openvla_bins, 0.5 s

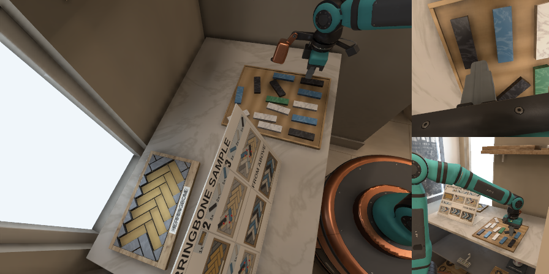R 373 -226 725, 14 46 88, -34 85 -40, 0. Base. Camera 649, -14 -46 -88

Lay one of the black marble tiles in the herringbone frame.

146 124 132 128 130 132 81 128 128 128
